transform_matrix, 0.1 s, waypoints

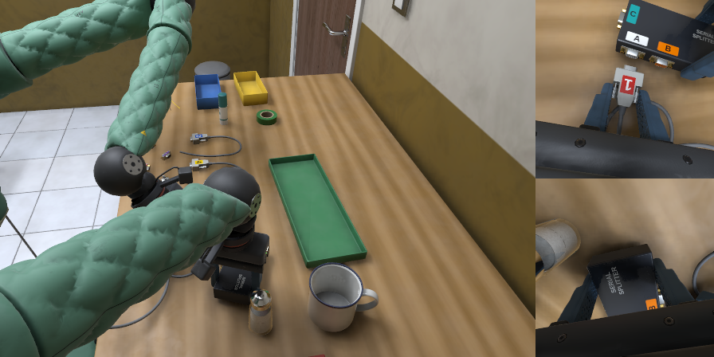R 726 -194 24, 0 -1 -100, -96 29 0, 64. L 658 -95 25, 62 -14 -77, -21 -98 0, 30. Camera 748 -628 621, 6 77 -63, 100 -6 2
right matrix: -0.291 -0.957 0.000 0.726 -0.957 0.291 -0.008 -0.194 0.008 -0.002 -1.000 0.024; gripper: 0.064
left matrix: 0.757 -0.208 0.619 0.658 -0.158 -0.978 -0.135 -0.095 0.633 0.005 -0.774 0.025; gripper: 0.030

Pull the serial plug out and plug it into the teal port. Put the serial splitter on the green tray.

right matrix: -0.276 -0.961 0.003 0.726 -0.961 0.276 -0.007 -0.194 0.006 -0.005 -1.000 0.032; gripper: 0.055
left matrix: 0.747 -0.220 0.627 0.655 -0.171 -0.975 -0.140 -0.092 0.642 -0.003 -0.767 0.033; gripper: 0.000
